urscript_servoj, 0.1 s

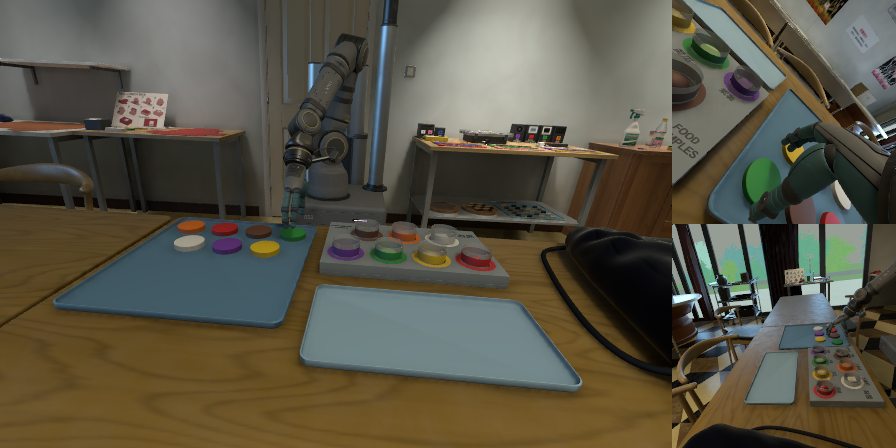R joints -115 14 -127 142 -124 -15 127, 410 -34 54, 0 0 -100, 99 -11 0, 78, tips 12 -6 104, 20 84 105, 6 84 105. Torso joints 396. Base. Camera 1076 102 299, -93 -6 -36, -9 100 4
servoj([-2.0141, 0.2449, -2.2087, 2.4737, -2.1618, -0.2675, 2.2188])
rq_move(10)
set_thumb([0.012, -0.006, 0.104])
set_index([0.020, 0.084, 0.105])
set_middle([0.006, 0.084, 0.105])
set_torso([0.396])
set_base([0.000, 0.000, 0.0000])

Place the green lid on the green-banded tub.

servoj([-1.9919, 0.1576, -2.1895, 2.4971, -2.0906, -0.1718, 2.1070])
rq_move(11)
set_thumb([0.013, -0.006, 0.105])
